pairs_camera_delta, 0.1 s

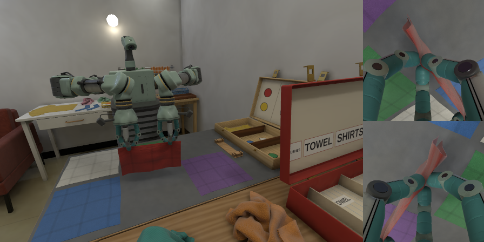R -206 100 652, 5 98 19, -20 -17 96, 6, tips 0 -7 146, 10 7 147, -11 8 147. L -48 83 683, 5 98 19, 20 18 -96, 5, tips 0 6 146, 10 -7 147, -10 -8 147. Base. Camera 484, -3 -94 -34

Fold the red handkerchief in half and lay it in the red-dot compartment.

R: position x=-5 y=-13 z=+5 rotation rx=-1.9 ry=+6.0 rz=+2.6 grip=-4 thumb thumb_x=+0 thumb_y=+4 thumb_z=-2 index index_x=+0 index_y=-2 index_z=+0 middle middle_x=+1 middle_y=-2 middle_z=+0 | L: position x=-2 y=-7 z=-13 rotation rx=-2.3 ry=+6.3 rz=+2.0 grip=-4 thumb thumb_x=+0 thumb_y=-4 thumb_z=-2 index index_x=+0 index_y=+1 index_z=+0 middle middle_x=+1 middle_y=+2 middle_z=+0 | base forward=+0 left=+0 turn_left=+0.0
